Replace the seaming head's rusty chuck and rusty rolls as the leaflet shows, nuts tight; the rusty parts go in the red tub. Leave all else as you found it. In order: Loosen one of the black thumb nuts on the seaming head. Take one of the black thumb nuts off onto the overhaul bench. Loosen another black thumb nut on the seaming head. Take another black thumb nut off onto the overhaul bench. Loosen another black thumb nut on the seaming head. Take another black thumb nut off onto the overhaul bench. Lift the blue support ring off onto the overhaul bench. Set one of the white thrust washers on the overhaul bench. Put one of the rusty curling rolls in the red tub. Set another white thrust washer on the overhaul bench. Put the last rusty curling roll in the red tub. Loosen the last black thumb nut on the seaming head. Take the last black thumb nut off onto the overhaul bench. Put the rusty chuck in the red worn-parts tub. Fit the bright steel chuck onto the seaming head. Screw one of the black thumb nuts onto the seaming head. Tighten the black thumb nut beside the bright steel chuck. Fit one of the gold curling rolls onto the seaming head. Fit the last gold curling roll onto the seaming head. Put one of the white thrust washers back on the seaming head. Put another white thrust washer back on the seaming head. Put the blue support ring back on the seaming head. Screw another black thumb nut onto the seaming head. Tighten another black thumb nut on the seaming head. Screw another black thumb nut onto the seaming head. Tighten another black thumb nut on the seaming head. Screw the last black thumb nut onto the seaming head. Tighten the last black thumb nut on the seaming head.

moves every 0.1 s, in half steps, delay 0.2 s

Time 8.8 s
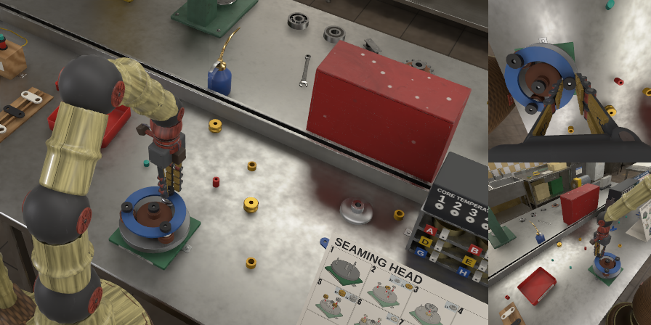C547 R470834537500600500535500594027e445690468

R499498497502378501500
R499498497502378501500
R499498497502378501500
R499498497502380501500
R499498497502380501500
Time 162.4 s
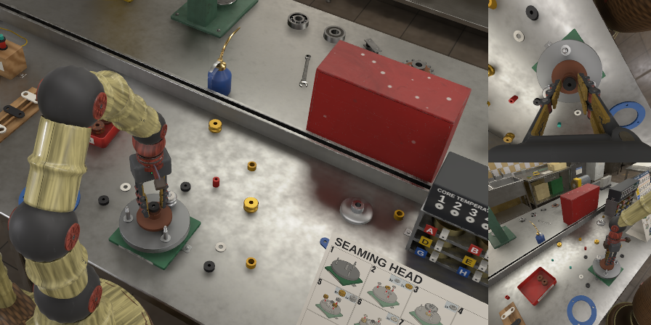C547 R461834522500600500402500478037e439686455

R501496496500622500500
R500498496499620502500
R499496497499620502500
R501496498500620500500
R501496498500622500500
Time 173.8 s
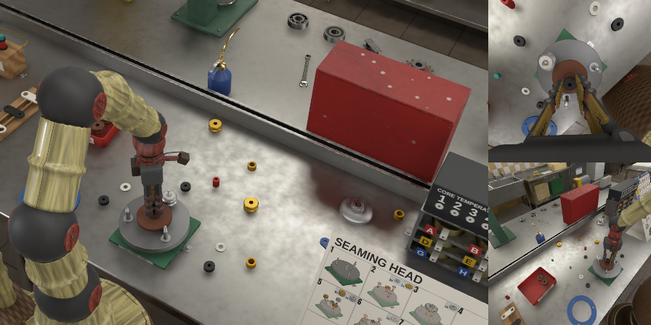C547 R461833522500600500538500407027e439686455

R501498498500426500500
R501498498502468501500
hold
hold
hold
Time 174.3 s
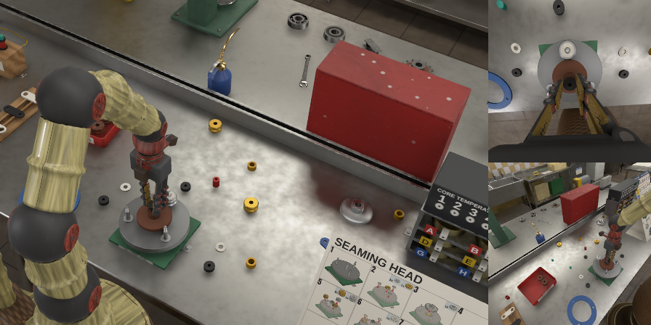C547 R461832522499600500586501450027e439686455

R501476496501506498500
R509458499501514498500
R537452504500532500500
R568466507499548502500
R596482514499558502500
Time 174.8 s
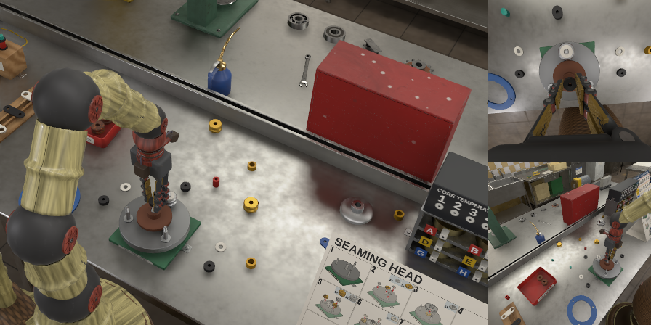C547 R463827522500600501581500441027e439684451

R606494516498558499500
R607498517499558497500
R606498516500558496500
R604504513500562496500
R598516513501564498500
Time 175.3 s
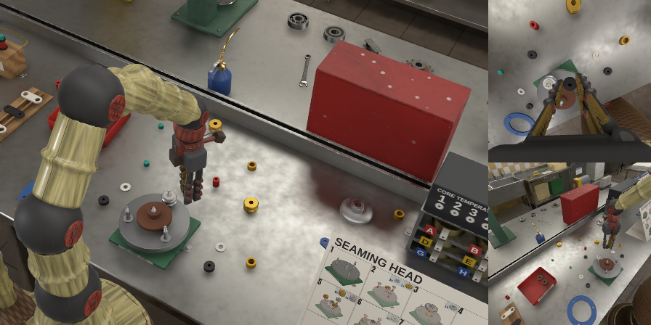C547 R486825527499600500547501412027e447687457

R577546511501568498500
R551576507501568498500
R522600500499566497500
R505604498501560498500
R497594497501552498500
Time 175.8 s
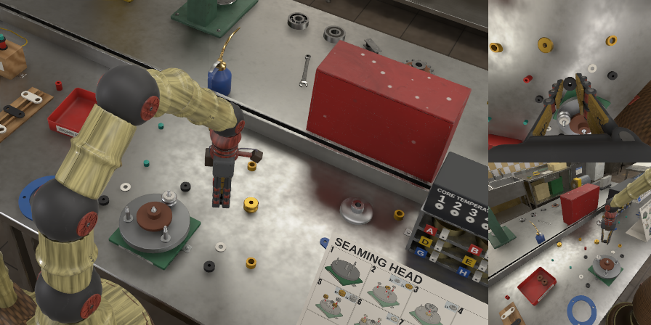C547 R506839530499600500487499401027e462696470

R497580497501544498500
R497556497501530498500
R498536495501516498500
R499520497
R500516496
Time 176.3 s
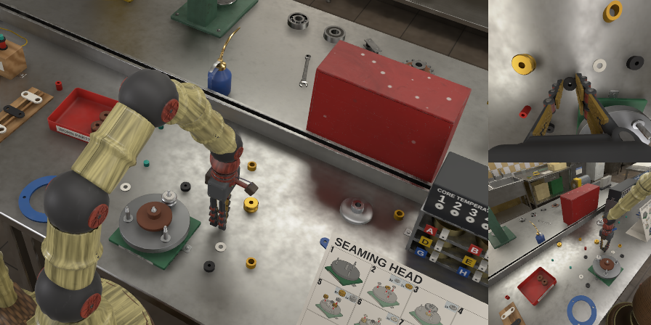C547 R505856530500600500456500410027e467705478

R501510498
R501504498
hold
hold
R501504498500500500523
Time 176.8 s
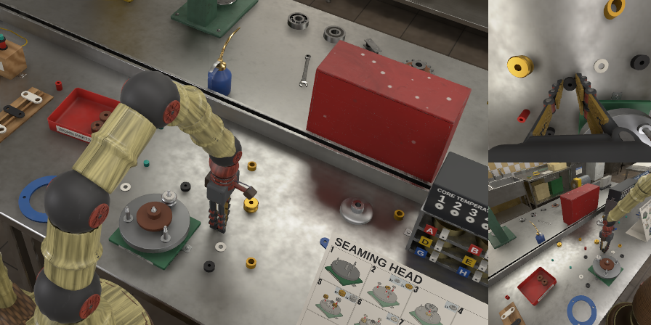C547 R505859530500600500455500411027e468706479

hold
hold
hold
hold
hold
hold
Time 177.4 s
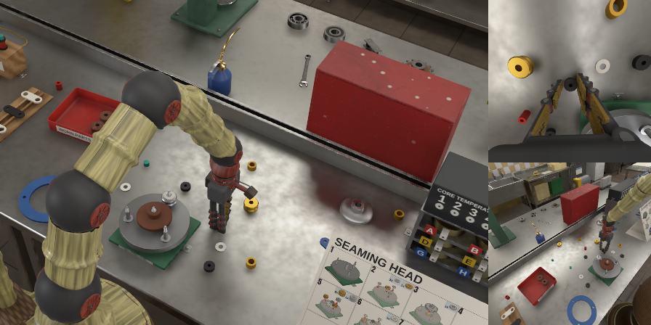C547 R506859531500600500455500411041e469707479

Re509496510
R498488495
R497470497
R499442497
R499420497
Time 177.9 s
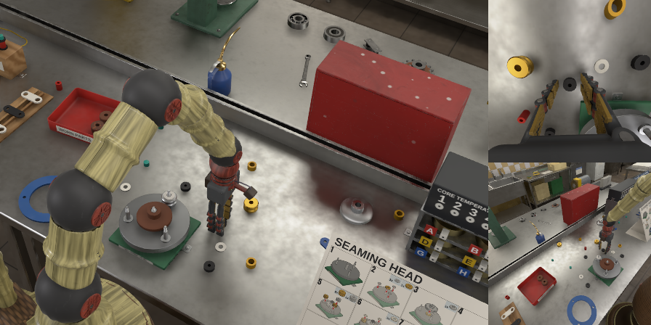C547 R506858530500600500455500411050e469706480

R499402497
R499392497
R485394494
R461404491
R430428485
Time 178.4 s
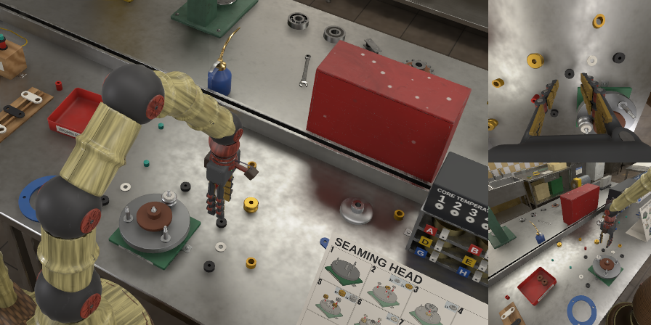C547 R504835530500600500455501411050e460693467

R406458482
R392484479
R390496478
R392498479
R391498476
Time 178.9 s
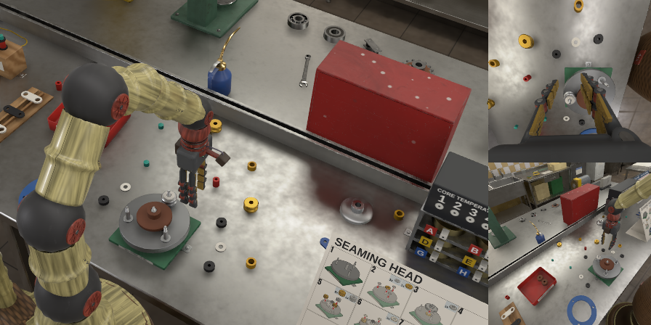C547 R485825526501600500455500411050e448687458

R403510479
R427532484
R457550489
R483552495
R497542497
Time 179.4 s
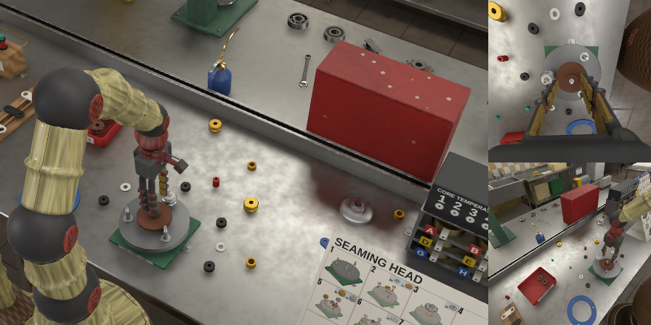C547 R462831522501600500455500411050e439685454

R500530496
R500518496
R498508495
hold
hold
